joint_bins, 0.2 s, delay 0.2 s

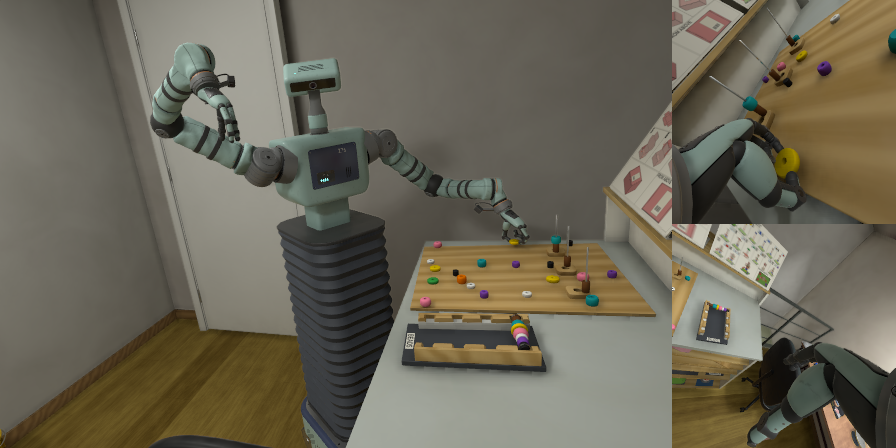R joints 39 127 -9 101 149 -91 42, 338 -421 513, 0 0 -100, 100 0 0, 81, tips 13 -10 103, 18 89 104, 3 90 105. L joints 2 47 1 98 60 -73 32, 435 449 22, 0 0 -100, -100 -9 0, 18, tips 14 -17 90, 14 -58 91, 5 -37 59. Torso joints 399. Base. Camera 1289 -704 565, -84 47 -29, 52 85 -13

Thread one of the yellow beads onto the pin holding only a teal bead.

129 128 127 128 128 128 128 255 128 128 128 128 128 128 128 128 128 154 136 124 116 143 111 134 8 128 128 128 128 128 128 128 128 128 128 128 128 128
